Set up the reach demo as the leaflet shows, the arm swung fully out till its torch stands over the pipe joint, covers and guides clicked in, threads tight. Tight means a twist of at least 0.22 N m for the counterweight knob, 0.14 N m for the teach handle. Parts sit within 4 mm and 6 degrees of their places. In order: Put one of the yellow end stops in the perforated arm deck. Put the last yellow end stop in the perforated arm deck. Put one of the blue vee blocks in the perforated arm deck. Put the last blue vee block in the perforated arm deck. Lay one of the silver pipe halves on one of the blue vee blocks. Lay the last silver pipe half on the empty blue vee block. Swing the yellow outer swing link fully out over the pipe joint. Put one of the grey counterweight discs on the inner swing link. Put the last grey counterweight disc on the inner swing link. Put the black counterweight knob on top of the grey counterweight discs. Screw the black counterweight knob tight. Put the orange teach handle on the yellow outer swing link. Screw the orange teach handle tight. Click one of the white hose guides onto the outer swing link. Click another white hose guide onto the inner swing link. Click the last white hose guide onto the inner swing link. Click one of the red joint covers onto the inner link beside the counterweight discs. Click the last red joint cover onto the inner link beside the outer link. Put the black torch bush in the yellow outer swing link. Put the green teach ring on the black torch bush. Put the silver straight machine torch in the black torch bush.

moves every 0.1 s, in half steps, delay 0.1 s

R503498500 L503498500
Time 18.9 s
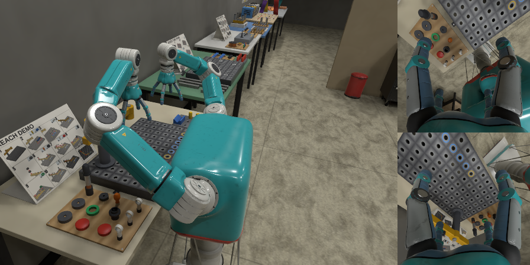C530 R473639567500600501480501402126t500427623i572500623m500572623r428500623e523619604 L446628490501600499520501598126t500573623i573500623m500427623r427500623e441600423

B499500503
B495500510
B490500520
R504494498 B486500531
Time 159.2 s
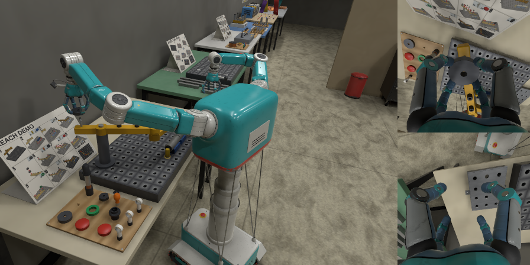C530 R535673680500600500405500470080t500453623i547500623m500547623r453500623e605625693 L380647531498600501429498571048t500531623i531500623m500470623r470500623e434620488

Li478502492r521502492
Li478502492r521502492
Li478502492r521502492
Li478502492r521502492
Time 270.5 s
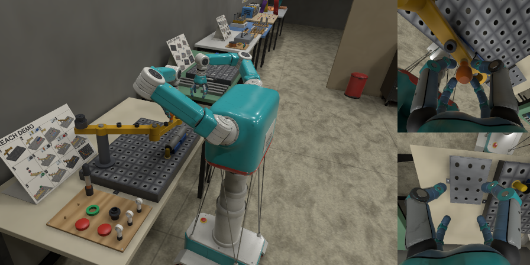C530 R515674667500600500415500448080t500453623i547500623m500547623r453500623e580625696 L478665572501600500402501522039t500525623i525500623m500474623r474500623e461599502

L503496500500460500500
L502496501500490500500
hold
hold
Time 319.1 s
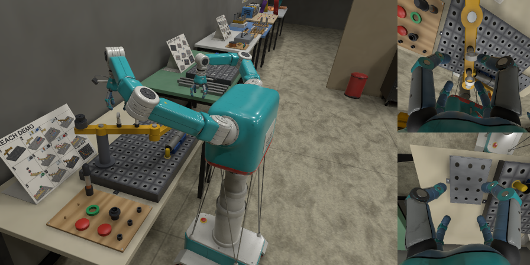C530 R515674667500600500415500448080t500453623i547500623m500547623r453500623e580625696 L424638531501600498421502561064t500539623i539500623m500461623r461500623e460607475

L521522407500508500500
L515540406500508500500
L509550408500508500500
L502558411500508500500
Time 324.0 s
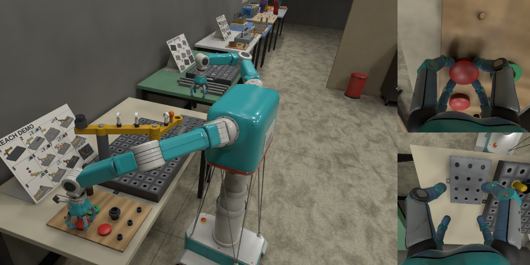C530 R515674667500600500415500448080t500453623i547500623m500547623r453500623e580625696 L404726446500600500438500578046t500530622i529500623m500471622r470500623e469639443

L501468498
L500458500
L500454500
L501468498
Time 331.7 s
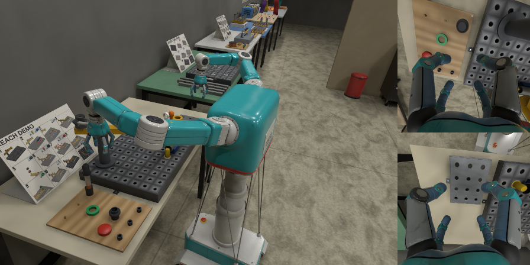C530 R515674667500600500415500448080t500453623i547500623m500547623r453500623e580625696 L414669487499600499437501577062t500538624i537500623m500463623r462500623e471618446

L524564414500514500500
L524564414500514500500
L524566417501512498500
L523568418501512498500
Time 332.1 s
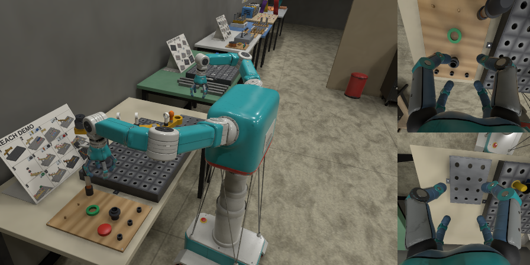C530 R515674667500600500415500448080t500453623i547500623m500547623r453500623e580625696 L419684469500600499444501583062t500538624i537500623m500463623r462500623e482621435

L523568418500514500500
L522566420500514500500
L521564425500512500500
L519556435500512500500
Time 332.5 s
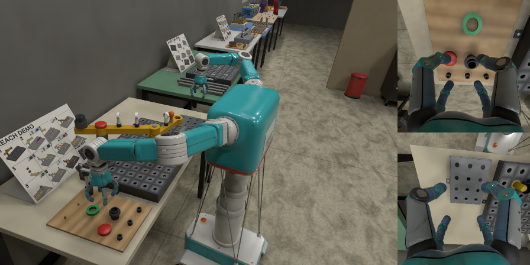C530 R515674667500600500415500448080t500453623i547500623m500547623r453500623e580625696 L424699452500600500453500588062t500538624i537500623m500463623r462500623e489622430

L515546444500512500500
L512536459500510500500
L508526474500506500500
L505512486
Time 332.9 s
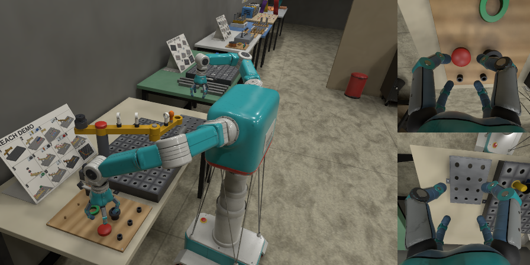C530 R515674667500600500415500448080t500453623i547500623m500547623r453500623e580625696 L427709441501600500460500592062t500538624i537500623m500463623r462500623e491623429

hold
hold
hold
L500516500
L500538497499500502500
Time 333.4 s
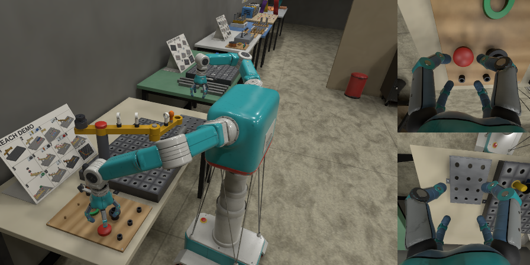C530 R515674667500600500415500448080t500453623i547500623m500547623r453500623e580625696 L427710440500600500460500592062t500538624i537500623m500463623r462500623e491623429

L500554497
L498556499
L500546500
L503532500e484506508
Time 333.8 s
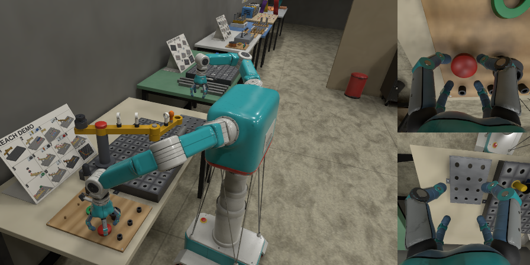C530 R515674667500600500415500448080t500453623i547500623m500547623r453500623e580625696 L427722440500600499460501592062t500538624i537500623m500463623r462500623e486626430

L501514498
hold
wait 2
L502494501t500495500i496500500m500504500r504500500
Lt500494500i495500500r505500500
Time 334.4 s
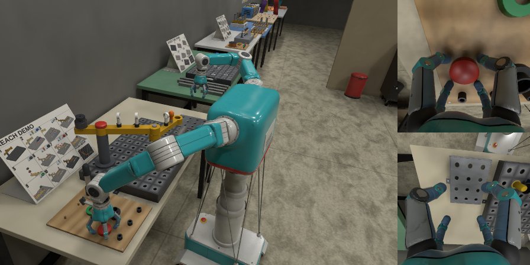C530 R515674667500600500415500448080t500453623i547500623m500547623r453500623e580625696 L427726440500600499460501592062t500538624i537500623m500463623r462500623e484628432

Lt500494500i495500500m500505500
L500496500t500494500i495500500m500504500r505500500
Lt500494500i495500500m500504500r505500500
Lt500494500i495500500m500504500r505500500
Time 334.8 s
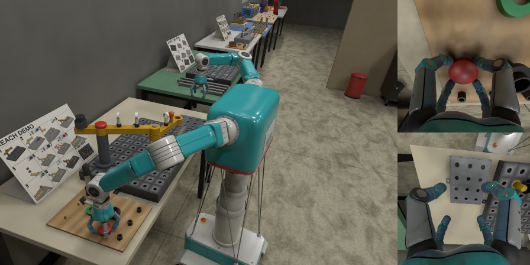C530 R515674667500600500415500448080t500453623i547500623m500547623r453500623e580625696 L427725440500600499460501592051t500531624i532500623m500467623r467500623e484627431

Lt500499499i499500500m500499500r502500500
Lt500493497i492500497m500508498r507500498
Lt500488495i484500494m500516495r515500495
Lt500484494i478500491m500522492r521500492
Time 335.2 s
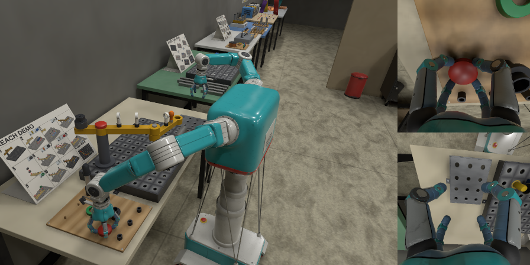C530 R515674667500600500415500448080t500453623i547500623m500547623r453500623e580625696 L427725440500600499460501592047t500529623i530500623m500468623r470500623e484627431

Li480500492
Lm500520493
L501494498
L501482498i480500493
L502468501
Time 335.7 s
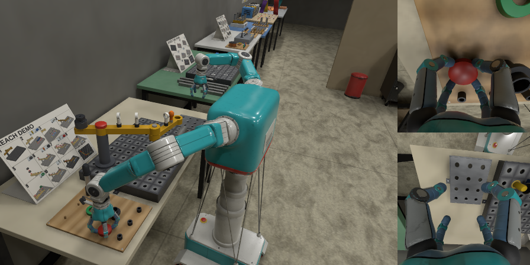C530 R515674667500600500415500448080t500453623i547500623m500547623r453500623e580625696 L427725440500600499460501592046t500528623i530500623m500469623r471500623e484627431

L502456501
L501454498
L501470498
hold
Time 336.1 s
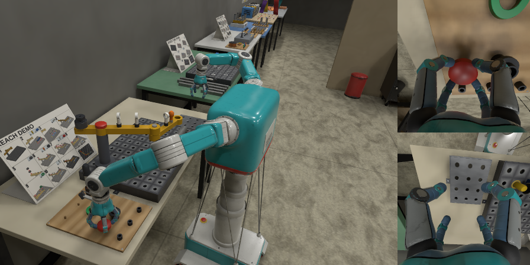C530 R515674667500600500415500448080t500453623i547500623m500547623r453500623e580625696 L427718440500600499460501592046t500528623i530500623m500469623r471500623e488625430

hold
hold
L502476501
L504454505500498500500
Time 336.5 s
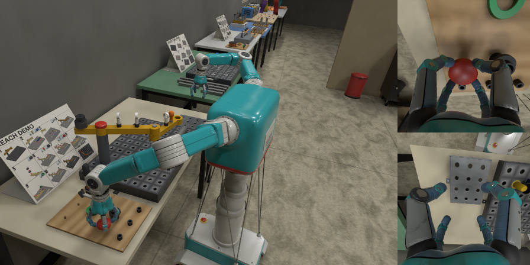C530 R515674667500600500415500448080t500453623i547500623m500547623r453500623e580625696 L427716440500600499460501592046t500528623i530500623m500469623r471500623e488625430

L506432516502494501500
L512420528502492501500
L516412543500490500500
L519410553500488500500
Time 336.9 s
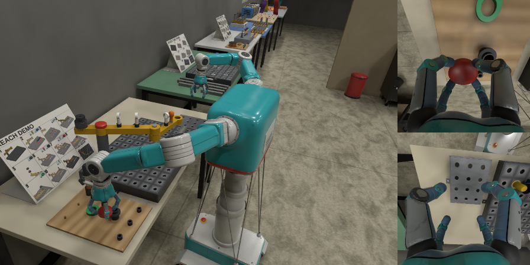C530 R515674667500600500415500448080t500453623i547500623m500547623r453500623e580625696 L429702445499600500456500590046t500528623i530500623m500469623r471500623e493621428

L522410562500488500500
L525414569501488498500
L526420574501488498500
L526422577500488500500
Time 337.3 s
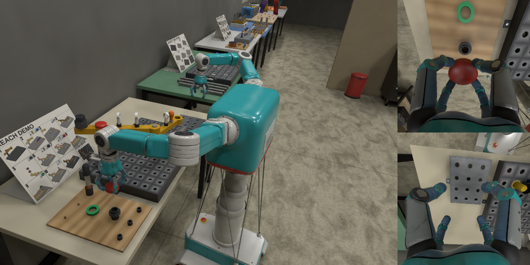C530 R515674667500600500415500448080t500453623i547500623m500547623r453500623e580625696 L433684459499600500448500586046t500528623i530500623m500469623r471500623e498619427

L528426581500490500500
L530430582501490498500
L529434584501488498500
L529436587501488498500
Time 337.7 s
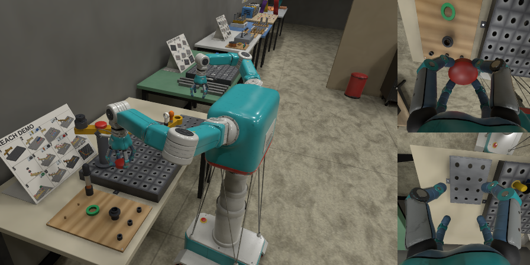C530 R515674667500600500415500448080t500453623i547500623m500547623r453500623e580625696 L439668476499600499441500581046t500528623i530500623m500469623r471500623e495618428

L530438590500488500500
L531440591500488500500
L533444592503488500500e450482543
L534450595503490500500e450474550
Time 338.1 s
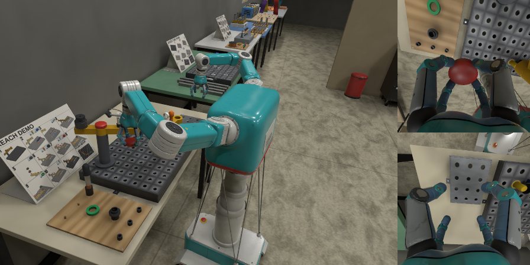C530 R515674667500600500415500448080t500453623i547500623m500547623r453500623e580625696 L445656495499600499435500576046t500528623i530500623m500469623r471500623e485617434

L535452596500490500500
L534458597500488500500
L535466600501488498500
L535474600501488498500
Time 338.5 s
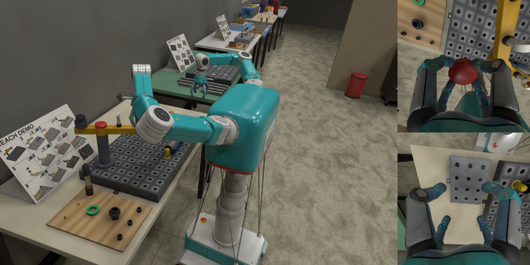C530 R515674667500600500415500448080t500453623i547500623m500547623r453500623e580625696 L452647516499600499429500570046t500528623i530500623m500469623r471500623e474611447

L534490597500488500500t500486495i481499493r520499492e461474580
L533508592502488501500i481499493m500521492r520499492
L525528572502490501500i481499493r520499492
L517542549500492500500i481499493r520499492
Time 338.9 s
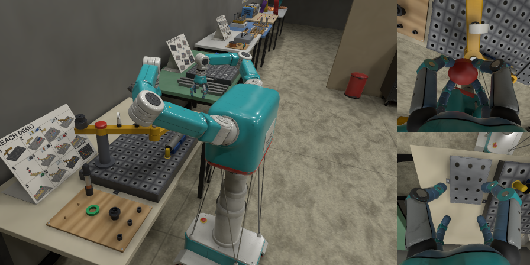C530 R515674667500600500415500448080t500453623i547500623m500547623r453500623e580625696 L459647537499600499423500564046t500528623i530500623m500469623r471500623e465606464

L510544524501494498500i481499493r520499492
L506536509503496500500i481499493r520499492
L502518501i481499493r520499492
L501504498500498500500i481499493r520499492
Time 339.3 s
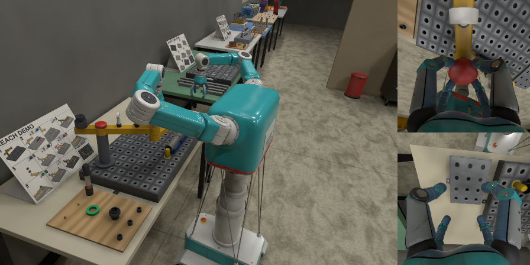C530 R515674667500600500415500448080t500453623i547500623m500547623r453500623e580625696 L461656542499600499420500560046t500528623i530500623m500469623r471500623e461608470

Li481499493r520499492
Li481499493r520499492
L501498498i481499493r520499492
L500512500i481499493r520499492
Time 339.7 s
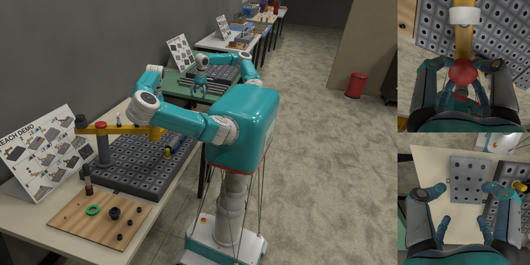C530 R515674667500600500415500448080t500453623i547500623m500547623r453500623e580625696 L461656542499600499420500560046t500528623i530500623m500469623r471500623e461609470

L499526502498500499500i481498493r520499492
L500528500i481498493r520498492
L501522498i481498493r520498492
L503510500i481498493r520498492
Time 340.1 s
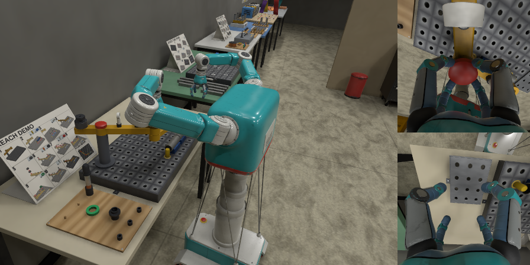C530 R515674667500600500415500448080t500453623i547500623m500547623r453500623e580625696 L461662542500600498420501560046t500528623i530500623m500469623r471500623e460611470

Li481498493r520498492
Li481498493r520498492
L501496498i481498493r520498492
Li481498493r520498492
Li481498493r520498492
L501500498i481498493r520498492
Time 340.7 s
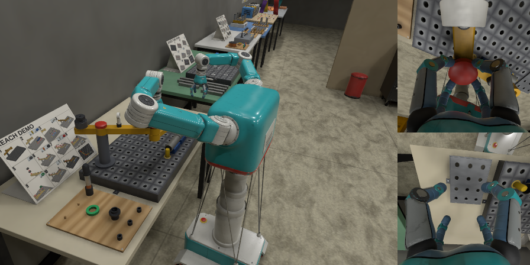C530 R515674667500600500415500448080t500453623i547500623m500547623r453500623e580625696 L461663542500600499420501560046t500528623i530500623m500469623r471500623e460611470

L500506500i481498493r520498492
L500508500i481498493r520498492
Li481498493r520498492
L501502498i481498493m500520493r520498492
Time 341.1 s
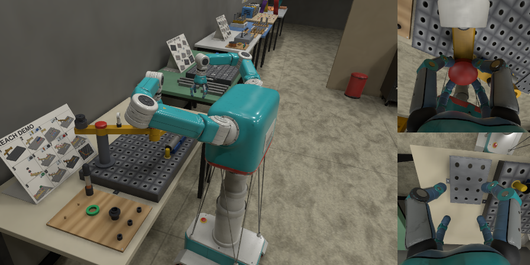C530 R515674667500600500415500448080t500453623i547500623m500547623r453500623e580625696 L461664542500600499420501560046t500528623i530500623m500469622r471500623e459612470

Li481498493r520498492
Li481498493r520498492
L501500498i481498493r520498492
L501494498i481498493r520498492
L501492498i481498493r520498492
Li481498493r520498492
Li481498493r520498492
